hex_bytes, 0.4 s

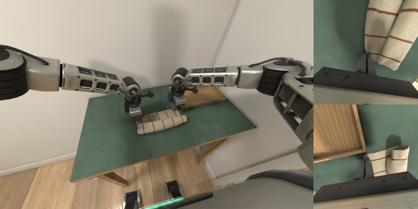R 101 460 384, 0 100 0, 26 0 -96, 2. L -101 460 317, 0 100 0, 27 0 -96, 2. Base. Head -12 48. Camera 473, 0 74 67, 100 0 0

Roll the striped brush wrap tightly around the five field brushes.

80384478C800800800FF47FC83B78D800800800FFF800800800800800
